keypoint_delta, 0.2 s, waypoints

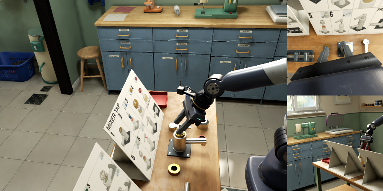R 96 669 731, -55 83 3, -5 -7 100, 44. Camera 1649, -3 58 82, 100 6 0

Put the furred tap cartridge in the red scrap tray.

R518505513470482509482484509
